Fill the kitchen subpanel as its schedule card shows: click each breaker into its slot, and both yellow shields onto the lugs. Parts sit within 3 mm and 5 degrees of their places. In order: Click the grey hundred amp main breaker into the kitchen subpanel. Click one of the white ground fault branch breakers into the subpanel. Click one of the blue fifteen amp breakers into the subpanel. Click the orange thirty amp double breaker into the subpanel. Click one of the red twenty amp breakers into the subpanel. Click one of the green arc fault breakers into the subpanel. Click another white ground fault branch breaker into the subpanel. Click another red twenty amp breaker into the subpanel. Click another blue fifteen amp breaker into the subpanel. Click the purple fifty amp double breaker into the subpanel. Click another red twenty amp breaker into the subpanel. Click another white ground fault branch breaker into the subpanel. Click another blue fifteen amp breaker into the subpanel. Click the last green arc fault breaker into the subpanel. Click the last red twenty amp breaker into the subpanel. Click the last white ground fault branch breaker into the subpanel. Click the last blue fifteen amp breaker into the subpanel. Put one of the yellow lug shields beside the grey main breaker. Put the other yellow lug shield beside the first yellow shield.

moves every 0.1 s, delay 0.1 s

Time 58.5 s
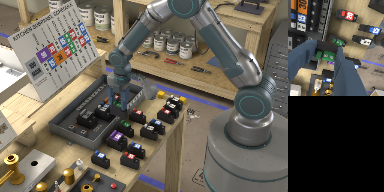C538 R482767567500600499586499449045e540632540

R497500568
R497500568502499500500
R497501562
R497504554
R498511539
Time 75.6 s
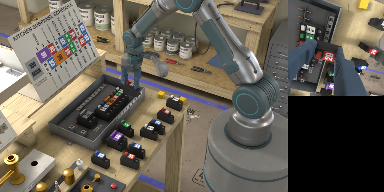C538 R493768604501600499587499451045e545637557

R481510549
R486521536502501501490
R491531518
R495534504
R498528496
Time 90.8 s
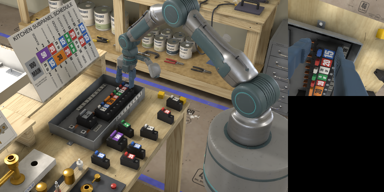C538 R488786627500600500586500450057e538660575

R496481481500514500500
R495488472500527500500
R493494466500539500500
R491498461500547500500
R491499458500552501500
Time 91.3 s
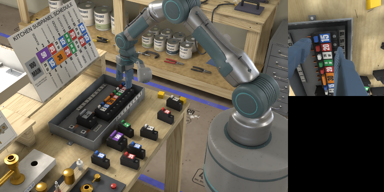C538 R485780616500600500557500418057e538652568

R491498456500553501500
R491498456499553501500
R491498457499553501500
R491499457499554501500
R491499456499554500500
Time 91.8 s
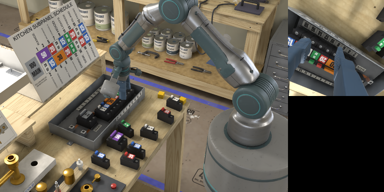C538 R480780594500600501467501406057e534646557

R490499455499553500500
R490499455499553501500
R491500455500553501500
R491500455500553501500
R490500456500552501500
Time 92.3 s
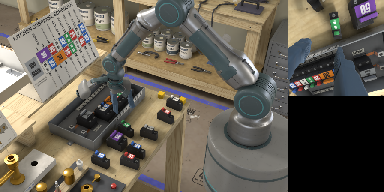C538 R475780572500600500404500472057e530643545

R492501459499549500500
R493501463499542500500
R494503468500532500500
R495503473500521501500
R496505480500511501500
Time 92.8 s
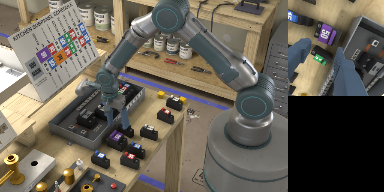C538 R470781553500600500410500544057e527642535

R498504488499504500500
R500502494499501500500
R501500499
hold
hold
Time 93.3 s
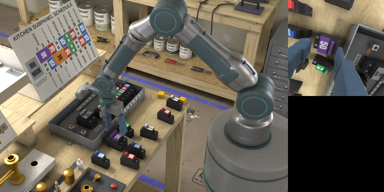C538 R469783548500600500413500550057e525643532

hold
hold
R502498501
R502498502
hold
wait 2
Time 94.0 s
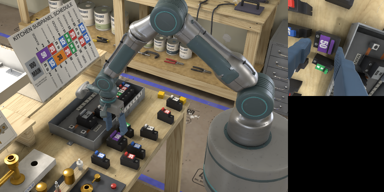C538 R469783549500600499413500549057e525643532

R501506499
R501512499501501500500
R501518499
R502519499
R504517499
R504511499
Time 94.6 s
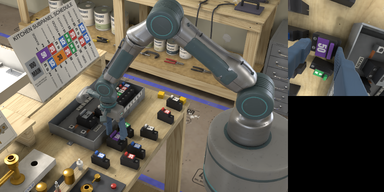C538 R469790548500600500414500550057e522647533

R503504499
hold
hold
R501499500500500500485
hold
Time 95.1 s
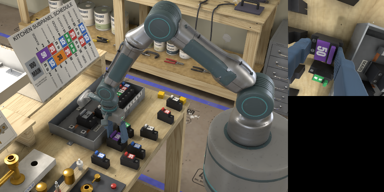C538 R470793548500600500414500550057e520649533

hold
hold
hold
R501498500500500500495
hold
hold
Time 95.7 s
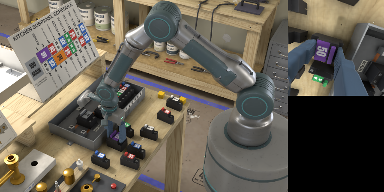C538 R470793548500600500414500550045e520649533

R501491500
R501483501
R501470501500499500500
R501461503500497500500
R497459507500490500500
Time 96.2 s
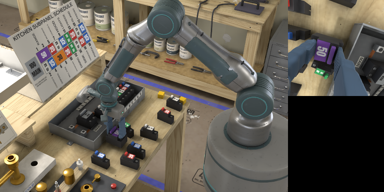C538 R470785548500600501413500549045e523645532

R495466513499480500500
R491475518499467499500
R490481522500457499500
R488485524500451500500
R488488525500448501500
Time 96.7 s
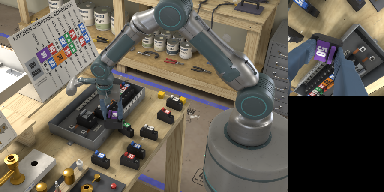C538 R465772556501600500400501499045e529639534

R488491525500447500500
R488494525500447500500
R488496525500447500500
R488497525500447500500
R488497525500447500500
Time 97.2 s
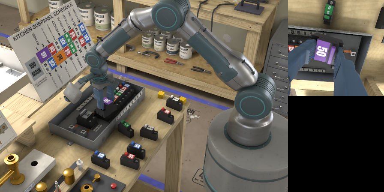C538 R459769569500600500442500419045e527643540

R488497525501447499500
R488498526501447499500
R487498526501447500500
R487498526500447500500
R489498525500449500500
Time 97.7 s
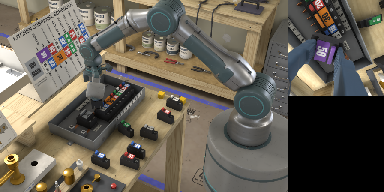C538 R452769582500600500532500405045e524651546

R490499522501454500500
R491500519501462500500
R492507516501474500500
R494516514501484500490
R497526509501492501500
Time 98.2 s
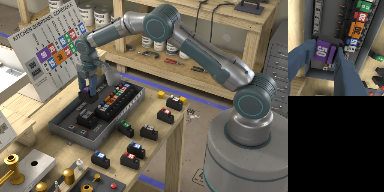C538 R446771593501600500584499445045e521661552

R499531505
R502526501
R502517499
R502506499
R502501499500500500500
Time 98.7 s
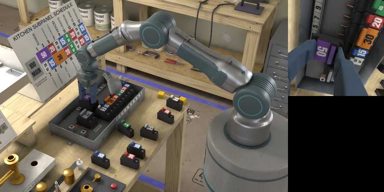C538 R446784595500600500586500449045e518669555

hold
R501498499
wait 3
R501498499
hold
hold
R502500498500499501500
R503502498
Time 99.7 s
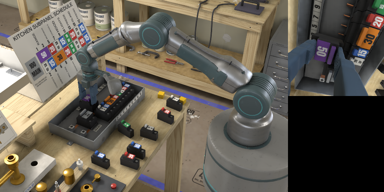C538 R446784594500600500586500449045e517670555

R503505498
R502506499
R501509499
R501509499
R501510499
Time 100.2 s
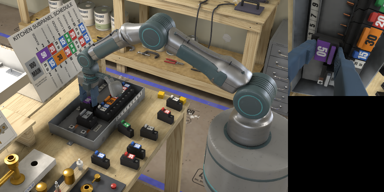C538 R446788594500600500587500450045e517671555

R501510499
R501512498
R501514498
hold
R501511498
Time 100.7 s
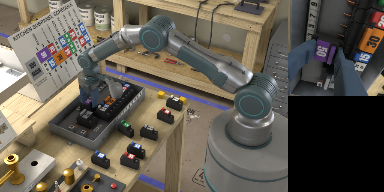C538 R447789594500600500587500450045e516673556

R501504498
R501497498
R501496498
hold
R501495498
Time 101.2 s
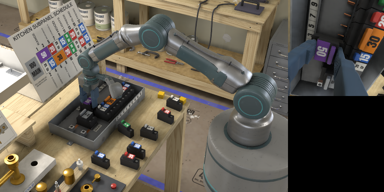C538 R446789594500600500587500450045e517672556

hold
R502497499
hold
hold
hold
R501498499
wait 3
R501498499500500500512
hold
hold
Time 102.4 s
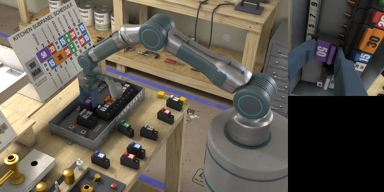C538 R446789594500600500587500450046e517672556

hold
R501499500
R502498499
R502495498
R502490498
R501485499
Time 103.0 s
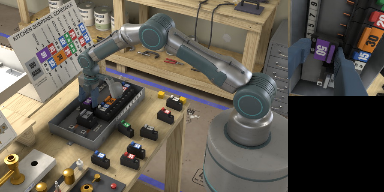C538 R447788594500600500587500450057e517671555

R503481497500501500500
R504478493500503500500
R508481486500512500500
R511488477500524500500
R516495469500536500500
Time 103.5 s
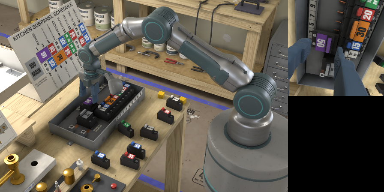C538 R449780590499600500580501440057e519663553

R518497462499545500500
R521497459499551500500
R521497457499554500500
R521498458499555500500
R521499458499554500500
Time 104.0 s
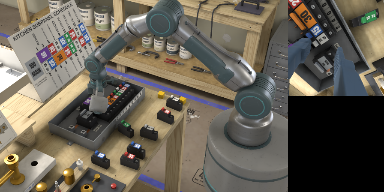C538 R458778570500600501508501400057e523651543

R521499458499554500500
R522499457499554500500
R522499457499554501500
R522499456499554501500
R522500456499554500500
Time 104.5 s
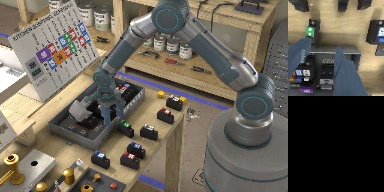C538 R469779546500600500417500444057e527640530

R522500456499554500500
R521501458500552500500
R520502461500549500500
R518504465499539500500
R516505470499528500500
